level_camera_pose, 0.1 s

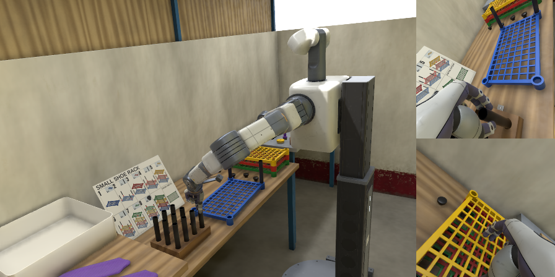R 207 707 2012, 0 100 0, -82 0 58, 76, tips 15 1 124, 24 92 125, 6 92 125, -10 40 66, -21 39 60. L -107 708 1254, 0 100 0, 16 0 -99, 17, tips 15 -30 125, 24 -63 126, 7 -61 126, -10 -40 66, -21 -39 59. Base. Camera 848, -3 30 95, 100 10 0
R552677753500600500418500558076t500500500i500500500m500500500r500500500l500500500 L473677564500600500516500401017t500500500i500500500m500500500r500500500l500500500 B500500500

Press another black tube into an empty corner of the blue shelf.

Rm500499500r500500499 L473675564500600500516500401002t500491497i500503500m499504498r500500499
